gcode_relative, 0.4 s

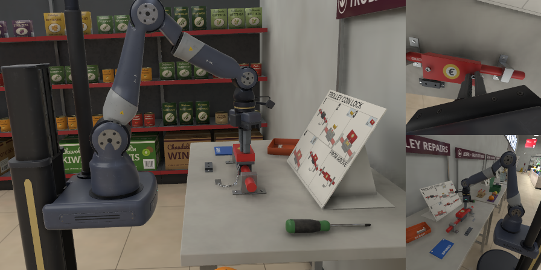R 466 54 111, 0 0 -100, 45 -89 0, 9. Base. Camera 317 -1100 432, 1 97 -23, 100 -2 -4

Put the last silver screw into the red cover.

G91 G1 X0.3 Y0.3 Z-0.2 A0.1 B-0.3 C24.4 S24.5
